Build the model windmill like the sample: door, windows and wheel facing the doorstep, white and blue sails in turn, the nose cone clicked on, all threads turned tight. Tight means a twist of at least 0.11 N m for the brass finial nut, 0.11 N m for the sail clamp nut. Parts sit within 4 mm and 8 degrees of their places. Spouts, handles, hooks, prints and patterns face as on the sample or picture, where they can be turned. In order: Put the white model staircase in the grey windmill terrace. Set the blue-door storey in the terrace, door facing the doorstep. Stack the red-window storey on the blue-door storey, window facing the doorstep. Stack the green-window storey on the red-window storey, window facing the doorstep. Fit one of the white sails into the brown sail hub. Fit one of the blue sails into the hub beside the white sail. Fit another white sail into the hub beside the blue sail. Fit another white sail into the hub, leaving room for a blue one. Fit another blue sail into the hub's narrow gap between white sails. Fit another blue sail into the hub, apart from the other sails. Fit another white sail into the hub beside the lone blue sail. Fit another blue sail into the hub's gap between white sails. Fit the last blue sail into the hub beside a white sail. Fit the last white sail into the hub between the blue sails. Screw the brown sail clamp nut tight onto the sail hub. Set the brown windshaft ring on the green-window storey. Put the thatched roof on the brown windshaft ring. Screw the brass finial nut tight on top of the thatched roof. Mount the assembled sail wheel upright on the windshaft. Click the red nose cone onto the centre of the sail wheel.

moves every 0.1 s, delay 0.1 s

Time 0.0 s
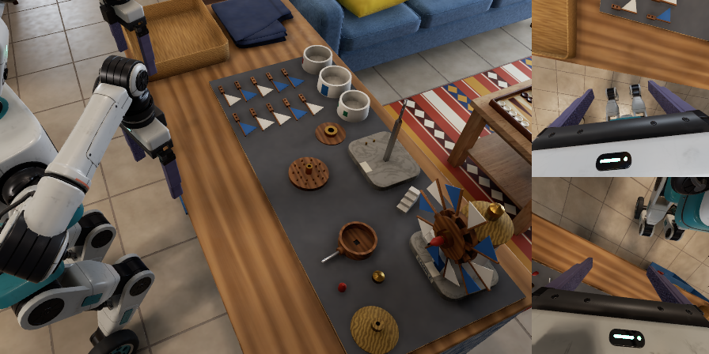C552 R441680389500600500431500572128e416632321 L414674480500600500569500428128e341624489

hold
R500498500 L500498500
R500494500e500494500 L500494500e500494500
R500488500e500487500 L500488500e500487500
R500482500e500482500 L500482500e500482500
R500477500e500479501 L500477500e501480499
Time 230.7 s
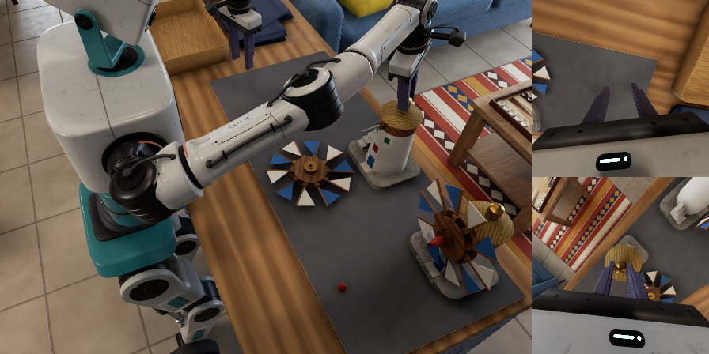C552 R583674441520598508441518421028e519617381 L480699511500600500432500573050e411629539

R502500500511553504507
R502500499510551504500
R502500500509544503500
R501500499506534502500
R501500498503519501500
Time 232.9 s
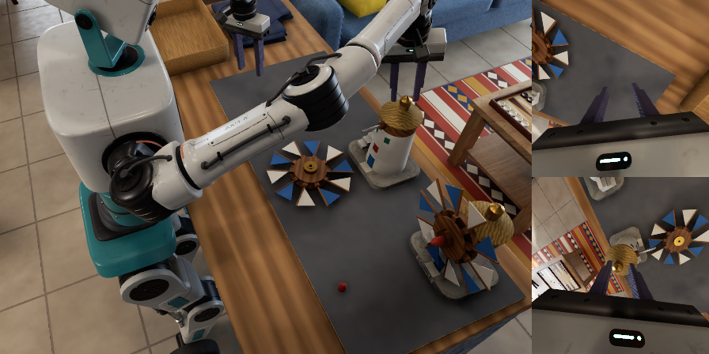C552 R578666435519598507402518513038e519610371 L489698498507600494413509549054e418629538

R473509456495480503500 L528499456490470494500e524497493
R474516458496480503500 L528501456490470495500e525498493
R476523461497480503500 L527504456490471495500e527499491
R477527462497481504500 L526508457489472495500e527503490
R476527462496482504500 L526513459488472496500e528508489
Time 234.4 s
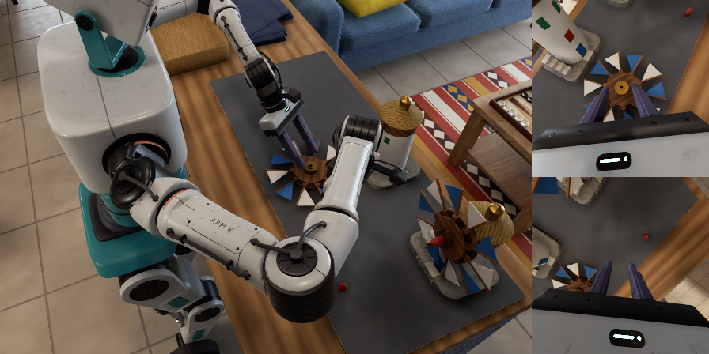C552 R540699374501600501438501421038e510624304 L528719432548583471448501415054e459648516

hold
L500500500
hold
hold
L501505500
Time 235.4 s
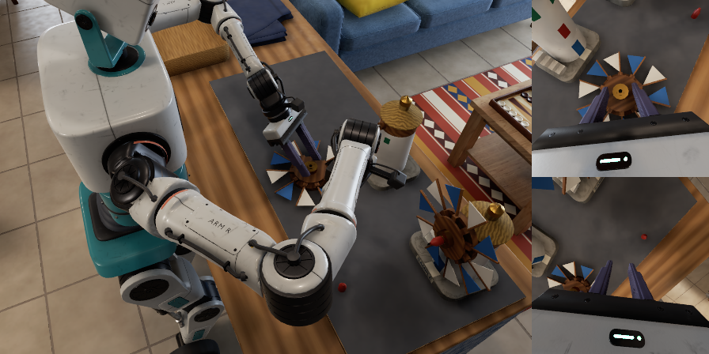C552 R539700373501600500440501420038e510623304 L530724430549582471449500414054e460653514

hold
L500499501500500500460
L500500501500500500460
L500500500500500500460
L500500500500500500460
L500500500500500500490
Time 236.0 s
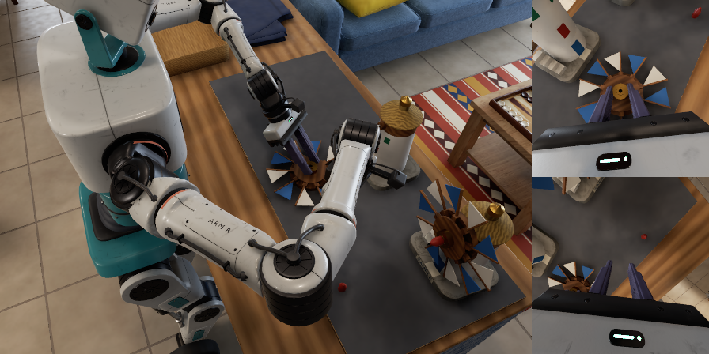C552 R539700373501600500440501420038e510623304 L530724430549582471449500414034e460653514

L501500500500500500490
L501500500500500500490
hold
L500500500
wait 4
L500492500e501492501
L500484499502500499500e503487500
L500475496508503493500e506483497
L498469492515507486500
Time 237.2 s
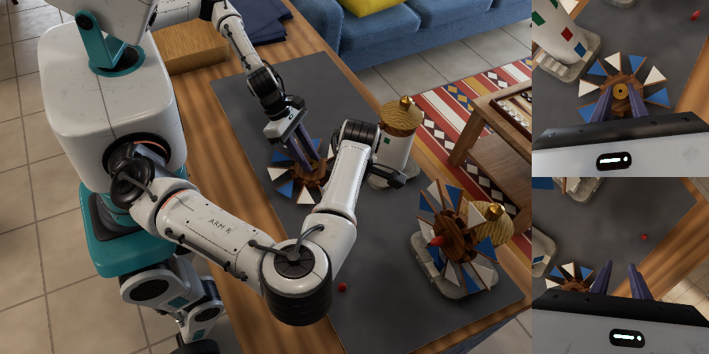C552 R539700373501600500440501420038e510623304 L530721430550582472449501414034e461650514

L498466490519509481500
L498465489521510479500
L498465488522510479500
L498465488522510479500e517478474
L500468487522510479500e516479473
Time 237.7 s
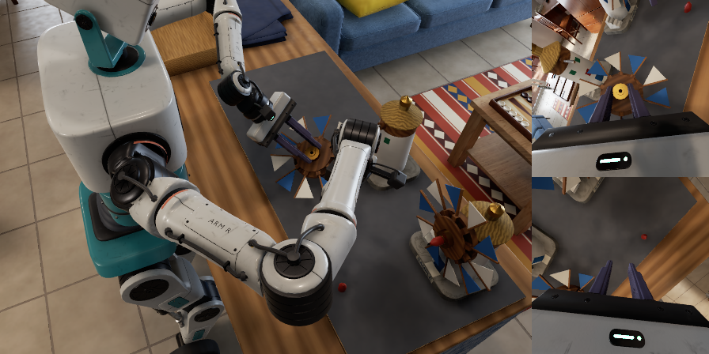C552 R539700373501600500440501420038e510623304 L529703425574567489445549432034e468640505

L503473488521510479500e514483472
L508483492518509478500e511492477
L513492497515509478500
L517496500513509478500
L517495502513509478500
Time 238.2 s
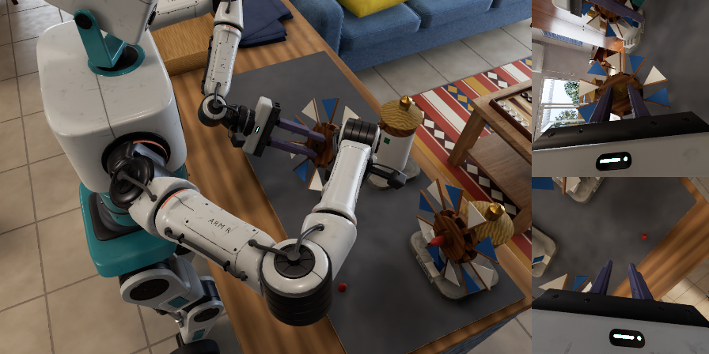C552 R539700373501600500440501420038e510623304 L532691420594533492466588466034e475634492

L516494503512509478500
L514494502511508479500e500515503
Re500502500 L509496501508506485500e497521508
R500500500 L505498501505504491500e495519510
L503499500503502495500
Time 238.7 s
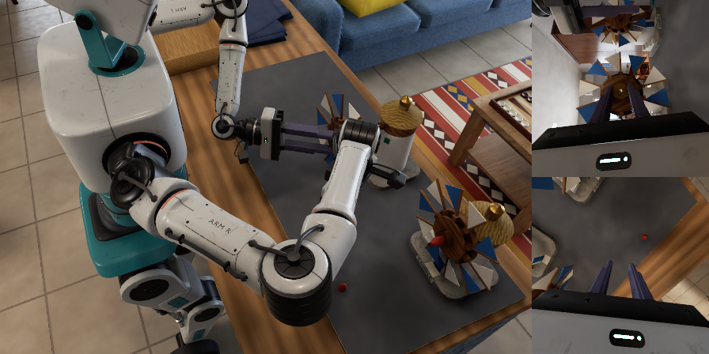C552 R539700373501600500440501420038e510623304 L540689421598498480499599489034e475641492

L501499500
hold
hold
hold
hold
L505499503e497504506
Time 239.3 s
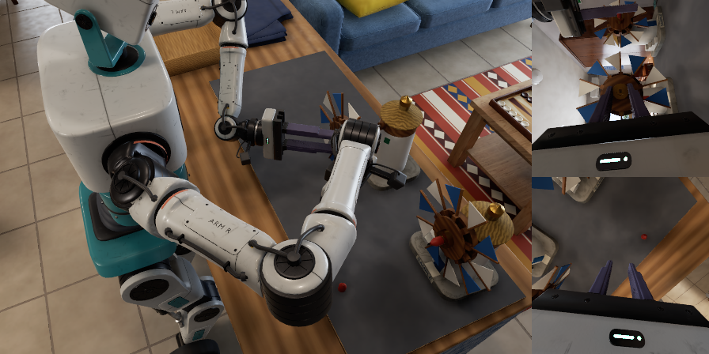C552 R539700373501600500440501420038e510623304 L541688421598495478503600491034e475643493

L511499506e493511513
L516499509e492511514
L517499510e492510513
L514499508
L510500505
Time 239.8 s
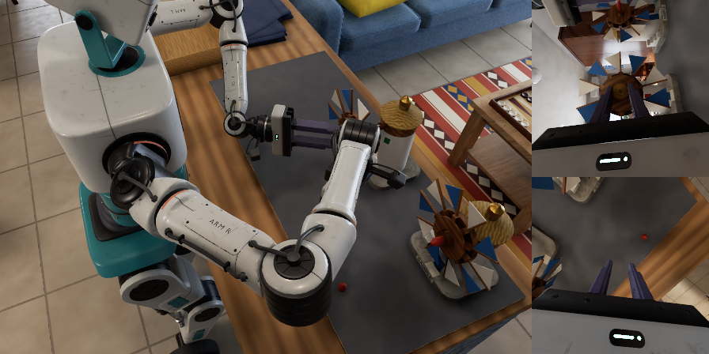C552 R539700373501600500440501420038e510623304 L547688424598495479503600491034e472648499

L508499503
L506499502
L503499502
L501499501500500499500
hold
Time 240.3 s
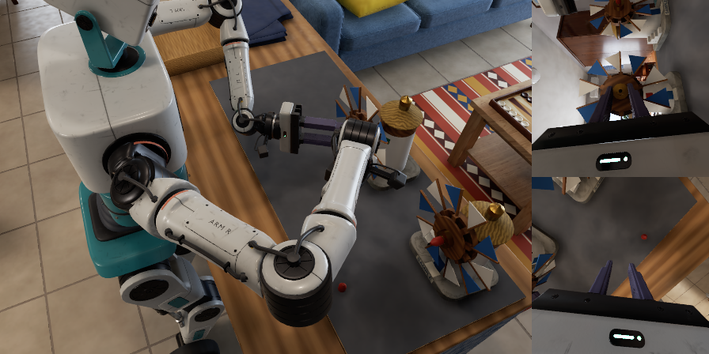C552 R539700373501600500440501420038e510623304 L552688426597495478503600491034e471647500

hold
L506499503
L514499506
L518499508
L518499508e496507505
